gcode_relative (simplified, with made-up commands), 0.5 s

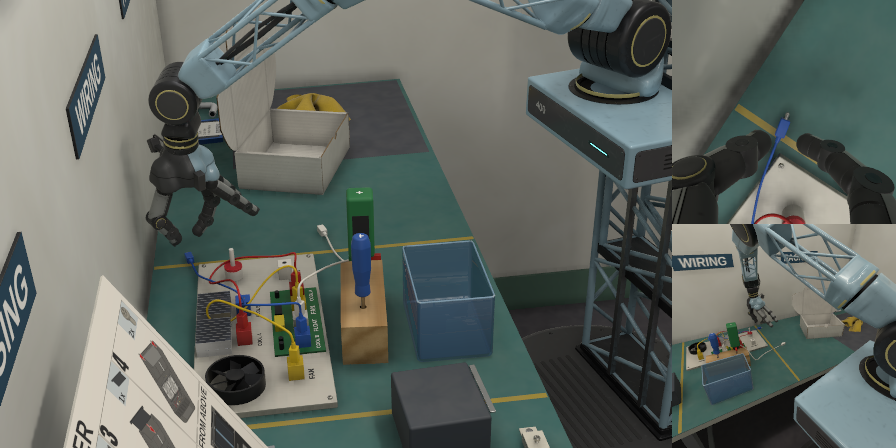R 863 -91 68, 5 -13 -99, -94 -35 0, 24, tips 0 -25 176, 30 124 157, 0 23 178, -30 125 157. Base. Camera 1009 1406 893, -24 -84 -49, -95 30 -5

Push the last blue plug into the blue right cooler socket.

G91 G1 X0.1 Y2.0 Z-35.2 A0.0 B0.0 C0.0 S23.6
